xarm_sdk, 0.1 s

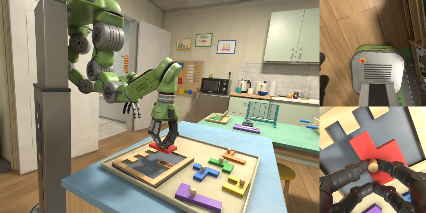R 128 -568 95, 1 0 -100, 96 -27 1, 9, tips 18 -12 146, 18 13 146, -18 5 145, -18 -5 145. L 384 51 47, 0 0 -100, 0 -100 0, 126, tips 18 74 147, 18 -74 147, -18 -74 147, -18 74 147. Base. Camera -288 -1004 331, 65 74 -17, 75 -65 7
right.set_servo_cartesian([127.8, -568.3, 94.8, 179.5, -0.1, 74.2])
right.set_gripper_position(62)
right.move_thumb(18.4, -11.9, 146.1)
right.move_index(18.4, 13.3, 146.2)
right.move_middle(-18.4, 5.4, 145.3)
right.move_ring(-18.4, -5.4, 145.3)
left.set_servo_cartesian([384.4, 50.8, 47.3, -180.0, 0.1, 0.0])
left.set_gripper_position(850)
left.move_thumb(18.4, 74.0, 146.6)
left.move_index(18.4, -74.1, 146.5)
left.move_middle(-18.4, -74.1, 146.5)
left.move_ring(-18.4, 74.1, 146.5)
base.move(0.0, 0.0, 0.0)

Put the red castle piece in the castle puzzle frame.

right.set_servo_cartesian([72.0, -590.1, 93.6, 180.0, -0.1, 73.7])
right.set_gripper_position(0)
right.move_thumb(18.4, -0.9, 141.6)
right.move_index(18.4, -3.3, 138.7)
right.move_middle(-18.4, -8.3, 138.1)
right.move_ring(-18.4, 8.3, 138.1)
left.set_servo_cartesian([384.6, 50.9, 47.3, -180.0, 0.1, 0.0])
